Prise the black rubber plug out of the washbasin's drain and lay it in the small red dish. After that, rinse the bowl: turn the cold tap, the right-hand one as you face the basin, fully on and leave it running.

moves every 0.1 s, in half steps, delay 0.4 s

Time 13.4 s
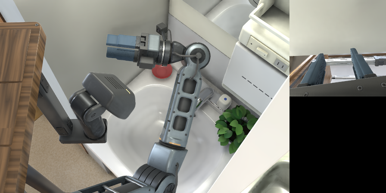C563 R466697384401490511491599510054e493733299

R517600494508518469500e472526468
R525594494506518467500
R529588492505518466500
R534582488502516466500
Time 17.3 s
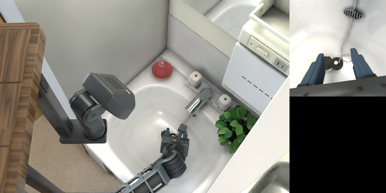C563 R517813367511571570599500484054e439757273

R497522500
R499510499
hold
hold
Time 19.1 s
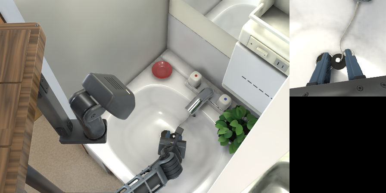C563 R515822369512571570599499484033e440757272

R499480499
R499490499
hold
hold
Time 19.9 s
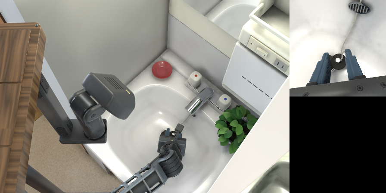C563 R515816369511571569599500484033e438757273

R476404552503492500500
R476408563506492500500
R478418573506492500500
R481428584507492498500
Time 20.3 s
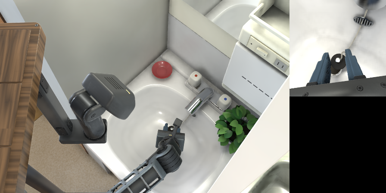C563 R512807373510571570599500486033e438757273

R484448595507492498500
R486466602506492500500
R490484606504492501500
R493496603503492500500
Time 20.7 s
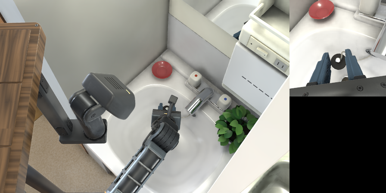C563 R508788386506569572600500491033e448757273

R495502581
R497504552503498500500
R498502526
hold
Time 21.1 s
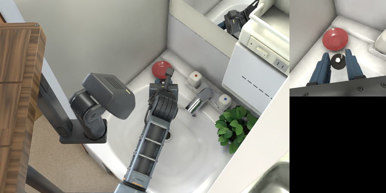C563 R505781411502566575600500498033e475748285

R500496497500500500500
hold
R500498500
R500504508
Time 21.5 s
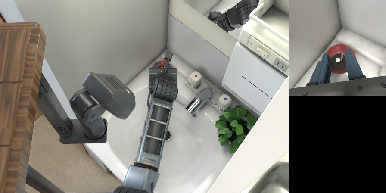C563 R504782421500565576600500500033e479745290

R499512516
R499520516
R499526510
R500524506
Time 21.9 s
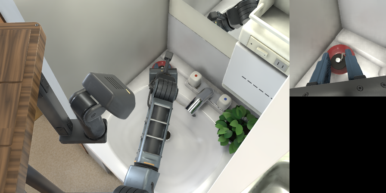C563 R505782422500566576600500500033e479744291

R499516501500500500510
R499506499500500500508
R499500499
hold
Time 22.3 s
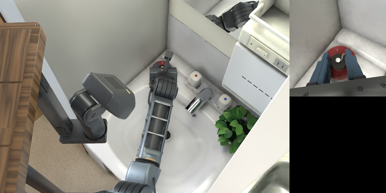C563 R505788425500566576600500500033e480743294

hold
hold
hold
hold
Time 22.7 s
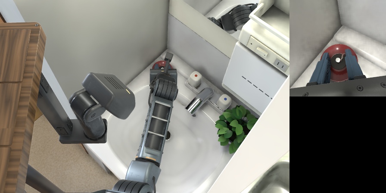C563 R505789425500565576600500500033e480743294

R500466497
R501436496503500497500
R514428497522502488500
R525438496542502476510
R528438496552504472500
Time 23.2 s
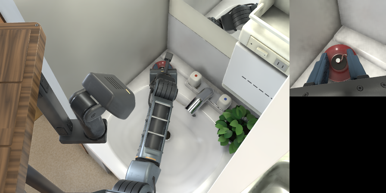C563 R505789425500565576600500500039e480743294

R524432498553506473500
R520422499554508474500
R518416498555514477500
R522426488553522484500
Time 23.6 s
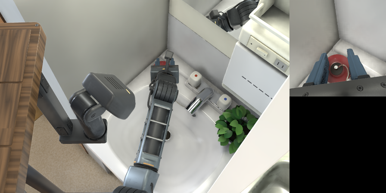C563 R508776425506553585600491499041e477746289

R528440474551530493500
R530456454548536502500
R524470440545540507500
R523484426536544515500
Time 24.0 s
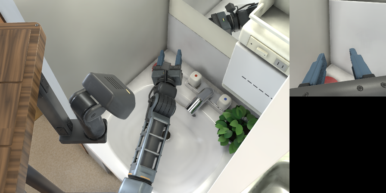C563 R513761425518514597596475486051e473749282

R525496419529546522500
R533506421523550525500
R541512434516550529500
R547518448509548534500
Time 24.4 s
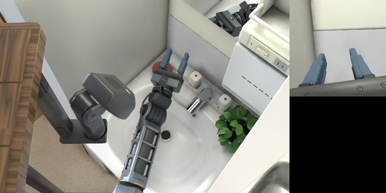C563 R518751416542480589588485455051e466752279

R551524458502546538500
R553528467494540541500
R552532472489536547500
R550534476484534549500
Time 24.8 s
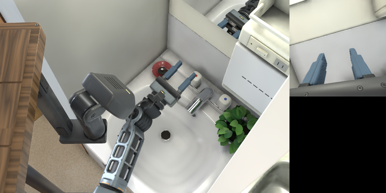C563 R526752401573477564568510427051e451756279

R548538479480532547500
R543540480479530546500
R539538482477530547500
R533538482476530546500
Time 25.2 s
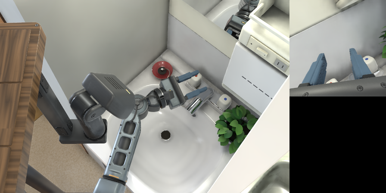C563 R538758393592504538536524410051e457754285

R529534484474530542500
R519522488481522532500
R511510491489514520500
R503504494495506509500
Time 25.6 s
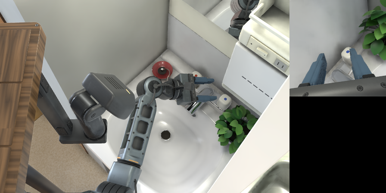C563 R548767389591540512506516401051e468748296

hold
hold
hold
R500496497500500500500
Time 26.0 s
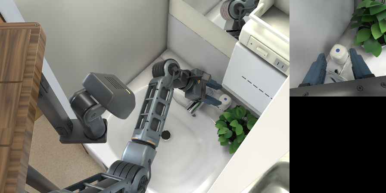C563 R553773386579560490487501401051e477739307

hold
R504498498500506500500
R510502498500512500500
R517506500500520500500
R521514498500524500500
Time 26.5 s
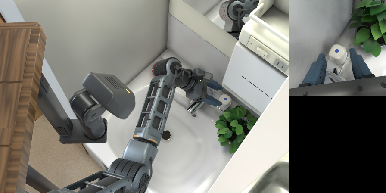C563 R554773386578561489486500401051e477739308

R518516498500522500500
R513516495500516500500
R508512497501512501500
R506510497501508501500
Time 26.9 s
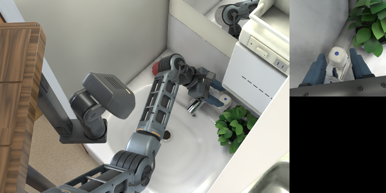C563 R558776386576561478473500404051e480733315

R501506499500504500500
hold
hold
hold
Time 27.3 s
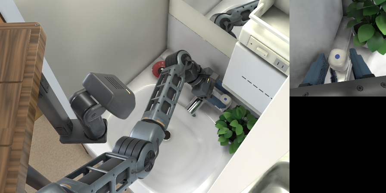C563 R560779386573562471464500407051e482729320

hold
hold
R500494497
R498494496
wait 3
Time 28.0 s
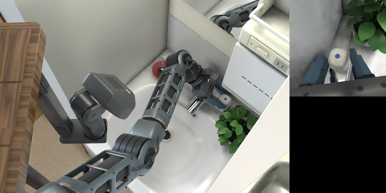C563 R560780386573561471463500407051e482727321

R499496499500500500460
R499496499500500500460
R499496499501500499460
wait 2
R499494499500500500460
R498496496500500500490
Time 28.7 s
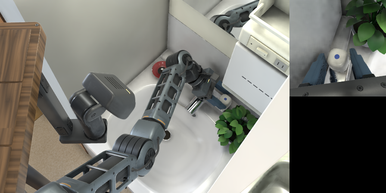C563 R560780385573561470463500407051e482727321

R498496496500500500490
R498494496500492500490
R498492496500476500500
R498492496500464500500
R498490496500460500500
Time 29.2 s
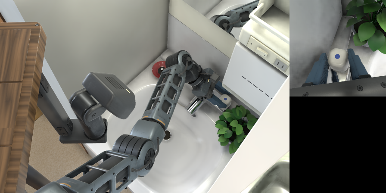C563 R560780386573561471463500407043e482728321

R498490496501460499500
R498490496501460499500
R500490497501458499500
R500488497501460499500
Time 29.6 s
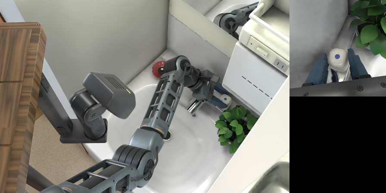C563 R560780386577562482477500403043e481734313

R501488496501460499500
R501488496503460497500
R501488496503470497512
R500488494501484499500
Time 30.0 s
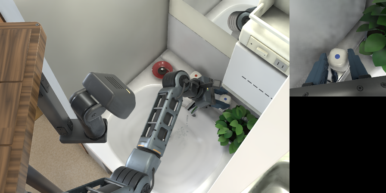C563 R560780386578562505507500400043e478742300

hold
hold
R499496499
R500496500501500499500
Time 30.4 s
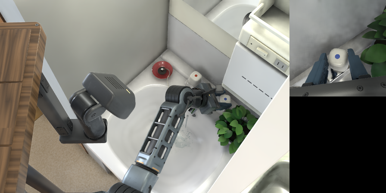C563 R560781386574562526534500406043e474747291

R499496499501510499500
R499498499500524500500
R499496499499536501500
R497496497499538501500
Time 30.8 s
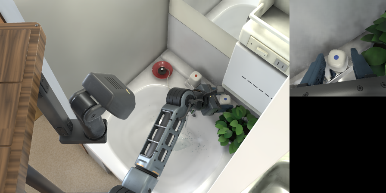C563 R560780385574562527535500406055e474747290

R497496497500540500496
R497496497500540500500
R497496500500538500500
R497496497499538501500
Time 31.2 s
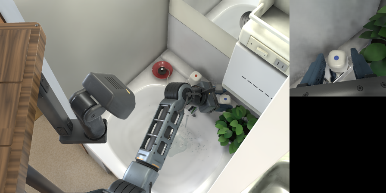C563 R561780385577562516520500402055e476745295

R497498497499538501500
R497496497500540500500
R497496497500530500500
R497496500499514501500
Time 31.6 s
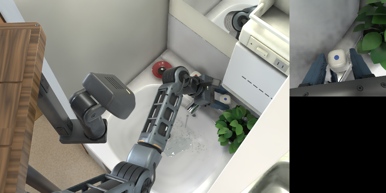C563 R560780385578561490487500401051e480736310

hold
R499494499
R499494499501498499460
R499496499501500499460
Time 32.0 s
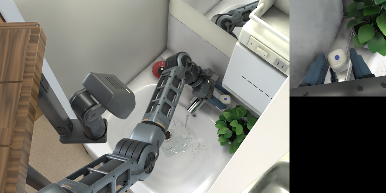C563 R560780385573561471463500407051e482728321

R500496497500500500460
hold
R499496499500500500460
R497496497500500500490
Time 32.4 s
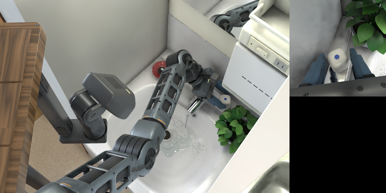C563 R560780385573561470463500407051e482728321

R497496497500500500490
R497496497500500500490
R499496499500492500500
R499496499500476500500
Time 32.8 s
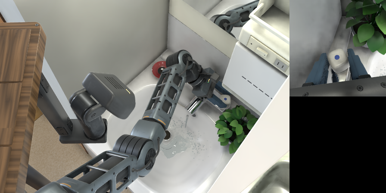C563 R560780385573561470463500407042e482727321

R499496499500462500500
R500494497501458499500e480552431
R500494497503458497500
R499494499503460497500
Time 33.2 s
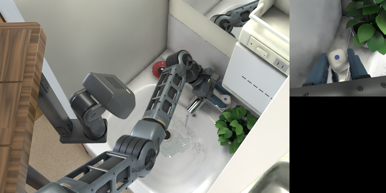C563 R560780385573562471464500407042e482728320

R499494499503460497500
R499494499503458497500
R500492497504458496500
R500492497506460497500
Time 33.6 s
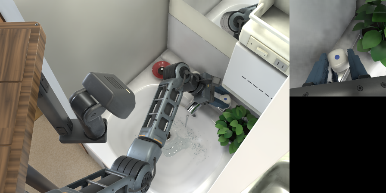C563 R560780386578562495495499400042e478740304

R500492497506468497513
hold
hold
R500492497
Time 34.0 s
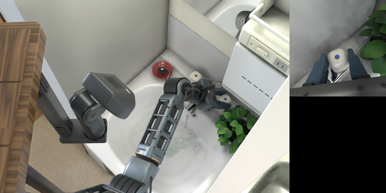C563 R560780386576563518525498403042e475745293

hold
hold
hold
hold
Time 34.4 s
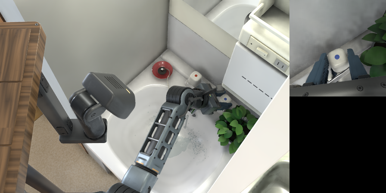C563 R560780386574562525534498406042e474746291

R499496499500508500500
R499496499500524500500
R499496499500536500500
R497496497500538500500
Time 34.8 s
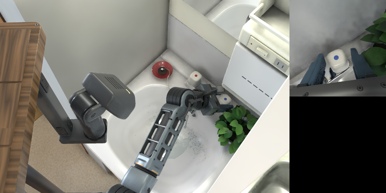C563 R560780386574562527534500406055e474747291

R497496497500538500496
R497498497500538500500
R499496499499540501500
R497496500499538501500
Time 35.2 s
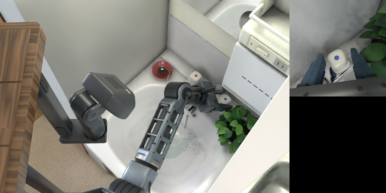C563 R560780386578561512516500401055e476743298

R497496497500538500500
R497498497500540500500
R497496497499530501500
R496494499499514501500
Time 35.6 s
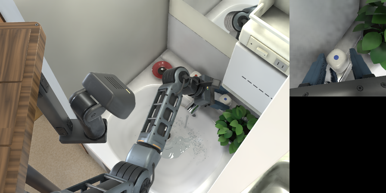C563 R561779385578561489486500401051e480736310

hold
R499496499
R499496499500498500460
R499496499500500500460
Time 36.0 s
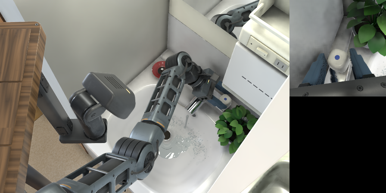C563 R560780385573561471463500407051e482727321

R499496499501500499460
hold
hold
hold
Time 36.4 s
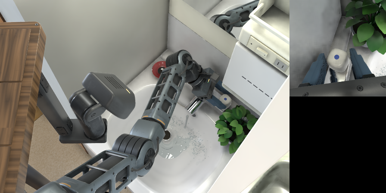C563 R560780385573561470463500407051e481727321

hold
R497496497499500501460
R498496496499500501490
R498496496499500501490
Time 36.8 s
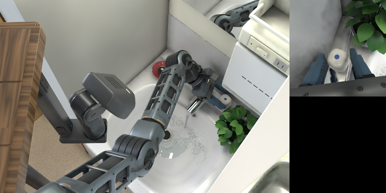C563 R560780385573561471463500407049e481728321

R498496496500492500490
R498496496500476500500
R498494496500464500500
R498494496500460500500
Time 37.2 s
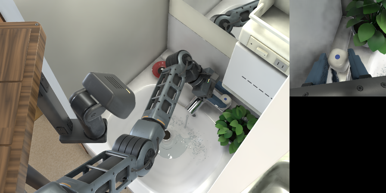C563 R560780386573561471463501407044e481728321

R498494496500460500500
R500494497500458497500
R500492497500458497500
R500492497501460499500
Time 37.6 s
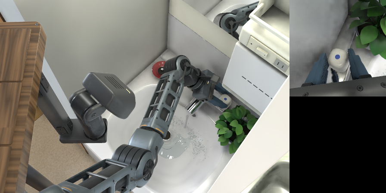C563 R560780386577562482477500403044e480734313

R501492496501460499500
R501492496501460499500
R501492496501468499500
hold
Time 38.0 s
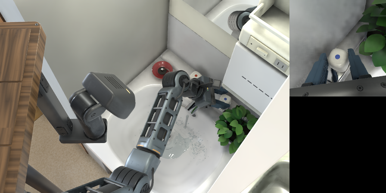C563 R560780386578562505507500400044e477742300

R501492496
hold
R501492496
hold
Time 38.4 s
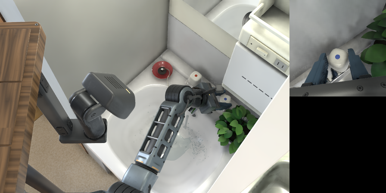C563 R560780386575562525531501405044e474746292

hold
hold
hold
hold
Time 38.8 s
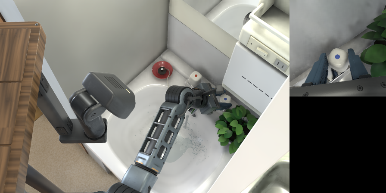C563 R560780386575562525531501405044e474746291

hold
hold
R501492496499492499510
hold
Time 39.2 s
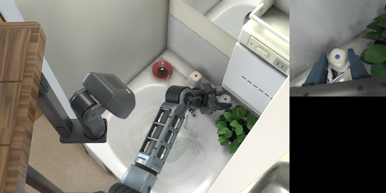C563 R560780386575562525531501405044e474746291

hold
hold
hold
hold
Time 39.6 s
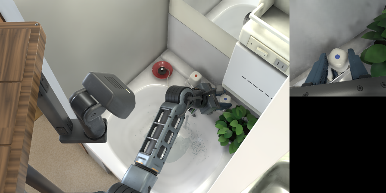C563 R560780386575562525531501405044e474746291

R496494499
R487488496501498499500
R476482491501500496500
R463474487503502494500
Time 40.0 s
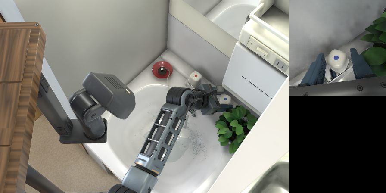C563 R560780386574562526534500406054e474746291

R454462484503502491500
R443460479503504491500
R437456476503504491500
R434454476504504490500
